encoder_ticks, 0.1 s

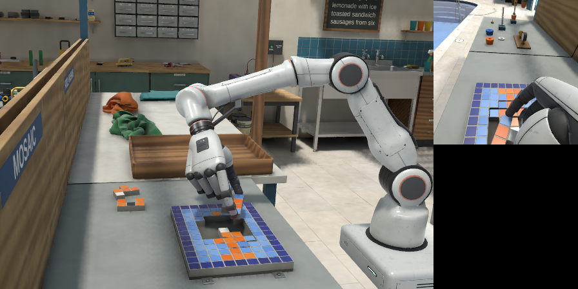R joints 11 28 81 -1 112 -115, 559 34 90, -45 8 -89, 31 95 -7, 66, tips 22 7 177, 22 125 178, 9 64 89, -15 61 80, -31 60 72. Torso joints 393. Base. Camera 818 1122 549, -18 -95 -27, -98 18 4
2178,2363,2969,2039,3326,736,66,22,7,177,22,125,178,9,64,89,-15,61,80,-31,60,72,393,0,0,2048

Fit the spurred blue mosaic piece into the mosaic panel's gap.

2141,2402,2928,1966,3410,656,51,24,39,175,24,94,176,9,64,89,-14,60,79,-30,59,73,393,0,0,2048
